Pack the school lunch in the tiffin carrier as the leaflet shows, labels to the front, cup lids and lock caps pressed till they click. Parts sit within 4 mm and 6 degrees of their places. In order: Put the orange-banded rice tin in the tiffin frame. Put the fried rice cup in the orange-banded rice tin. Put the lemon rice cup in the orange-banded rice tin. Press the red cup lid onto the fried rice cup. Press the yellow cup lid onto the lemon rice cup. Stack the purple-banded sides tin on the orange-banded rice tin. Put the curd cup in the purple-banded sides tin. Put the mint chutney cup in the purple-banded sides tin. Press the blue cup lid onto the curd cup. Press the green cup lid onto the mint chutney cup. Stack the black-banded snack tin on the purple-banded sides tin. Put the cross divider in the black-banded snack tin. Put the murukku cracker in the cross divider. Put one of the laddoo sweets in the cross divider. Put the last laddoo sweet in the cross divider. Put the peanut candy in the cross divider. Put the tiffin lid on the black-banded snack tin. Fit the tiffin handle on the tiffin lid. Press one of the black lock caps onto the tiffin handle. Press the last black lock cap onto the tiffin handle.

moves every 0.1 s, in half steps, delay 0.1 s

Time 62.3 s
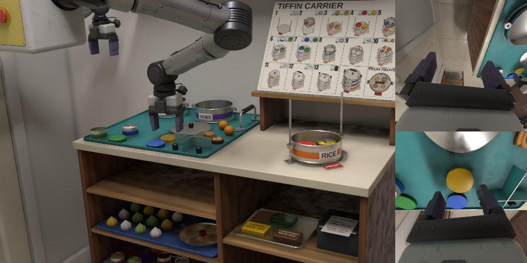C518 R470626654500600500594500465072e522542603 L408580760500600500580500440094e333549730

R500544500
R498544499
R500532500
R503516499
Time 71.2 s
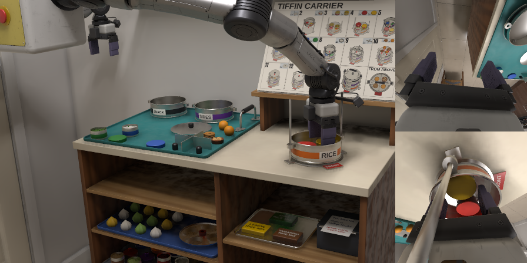C518 R580621606500600500525500403061e528529561 L408580760500600500580500440094e333549730

R452450541500512500493
R432468557500516500500
R423484567500518500494e504484508
R418492569499518502500e506490521
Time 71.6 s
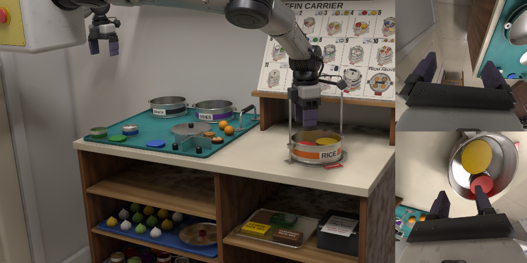C518 R564613619501600500512500401048e529524559 L408580760500600500580500440094e333549730

R417492571499518502493
R417492571500518500500
R418492574502518501493
R420492574501520503500
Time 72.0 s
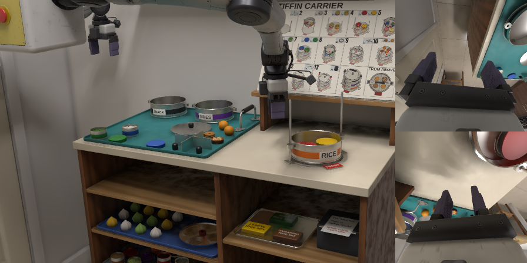C518 R548612633501600500500500400033e530524565 L408580760500600500580500440094e333549730

R420494574499520502493e505502554
R422496575500520500500
R425496578500520500500
R426498581500518500500
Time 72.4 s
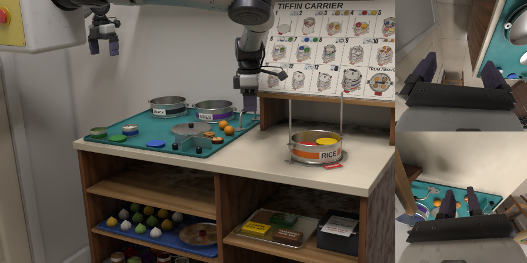C518 R531611649500600500484500401026e530525578 L408580760500600500580500440094e333549730

R428500583500518500500e492512580
R432502585502518501500e488512587
R435502586502518501500
R438502589500518500500
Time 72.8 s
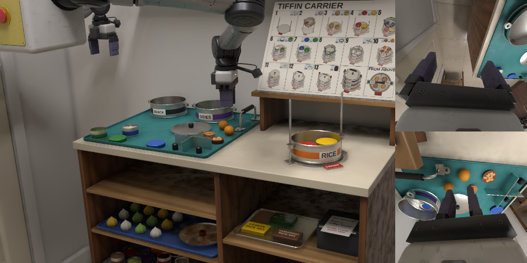C518 R514611671500600500469500405026e528528596 L408580760500600500580500440094e333549730

R440506590500518500500
R440508592500518500500e463518591
R442508590500518500500e458512594
R445506589502516501500
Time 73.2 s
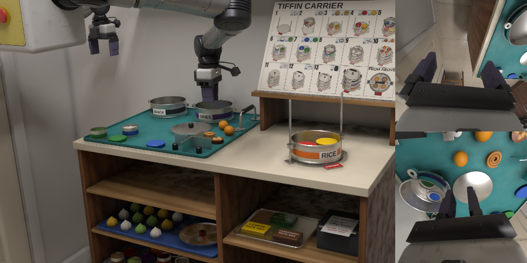C518 R502612688500600500458500409026e519532616 L408580760500600500580500440094e333549730

R450508580502516501500
R464512556500512500500
R481516532500506500500
R493514515
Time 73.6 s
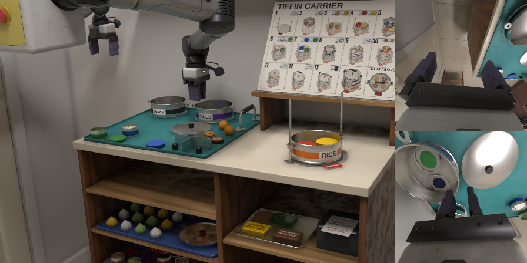C518 R494615701500600500450500414026e511536628 L408580760500600500580500440094e333549730

R496508505
hold
hold
hold
R521510488
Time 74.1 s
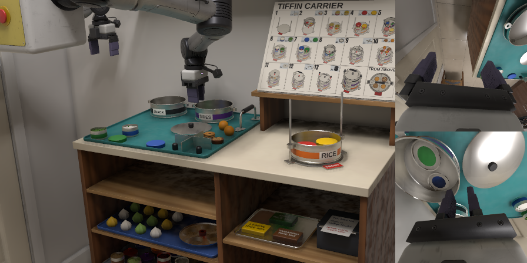C518 R493616702500600500450500414026e510537629 L408580760500600500580500440094e333549730

R539522477
R534538480
R516548489
R503544497
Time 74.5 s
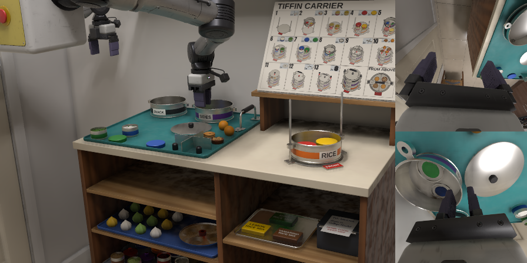C518 R500622698500600500450500414026e511541626 L408580760500600500580500440094e333549730

R500532500e489512507
R502516501
hold
hold
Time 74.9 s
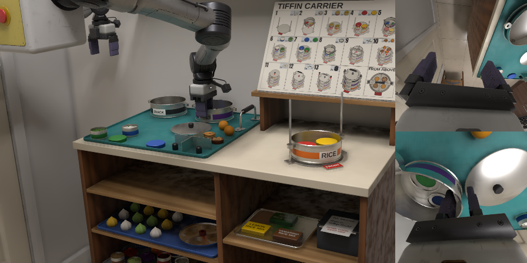C518 R500628698500600500450500414026e509543627 L408580760500600500580500440094e333549730

R500500500500500500474
R500500500
hold
hold
hold
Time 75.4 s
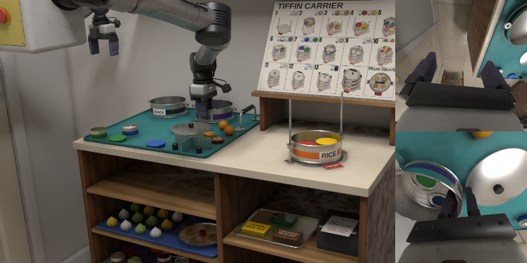C518 R500628698500600500450500414012e509543627 L408580760500600500580500440094e333549730

hold
hold
hold
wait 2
R500470500
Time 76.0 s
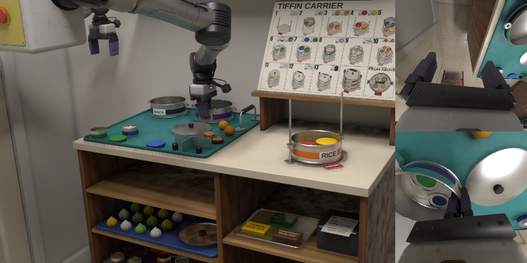C518 R500628698500600500450500414005e509543627 L408580760500600500580500440094e333549730

R501436496
R505412485
R508404469500498500500e545440460
R512410447500492500500e549440443
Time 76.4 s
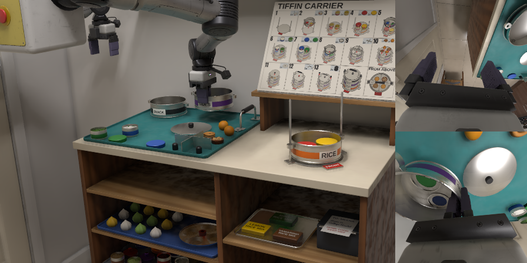C518 R501608693500600500451500413005e517533621 L408580760500600500580500440094e333549730

R513420429500486500500e548448425
R516434415500484500500e544454418
R518444409500486500500e539456414
R523448406498486499500
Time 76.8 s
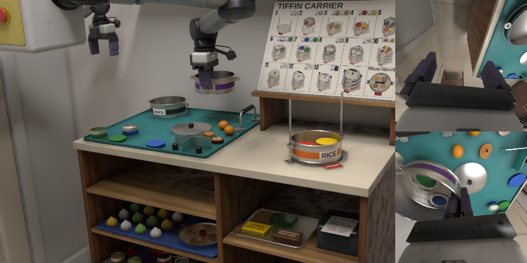C518 R504596677500600501460501408005e527523603 L408580760500600500580500440094e333549730

R527450406498484499500
R536456406499484502500
R546460408499486502500
R555464411500484500500
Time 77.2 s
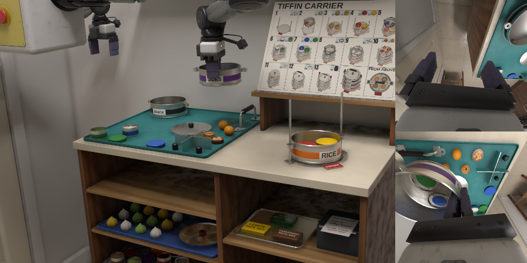C518 R512586657500600500471500404005e531516581 L408580760500600500580500440094e333549731

R560470415500480500500e500476401
R566474417500480500500e493480407
R570476418500480500500e488486410
R574480419500480500500e484490415
